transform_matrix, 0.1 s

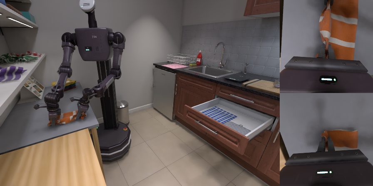R 571 -178 800, -4 -27 -96, -82 -54 18, 8. L 481 -46 801, 12 -48 -87, -83 -53 18, 9. Base. Camera 1308 507 1356, -92 -8 -39, -8 100 -2
right matrix: 0.566 -0.823 -0.035 0.571 -0.798 -0.537 -0.273 -0.178 0.206 0.183 -0.961 0.800; gripper: 0.008
left matrix: 0.550 -0.826 0.124 0.481 -0.695 -0.535 -0.480 -0.046 0.463 0.178 -0.868 0.801; gripper: 0.009
base: 0.000 0.000 0.000

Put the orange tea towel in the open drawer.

right matrix: 0.560 -0.828 -0.007 0.567 -0.802 -0.540 -0.254 -0.178 0.207 0.148 -0.967 0.810; gripper: 0.005
left matrix: 0.536 -0.831 0.149 0.478 -0.705 -0.538 -0.463 -0.047 0.465 0.143 -0.874 0.813; gripper: 0.006
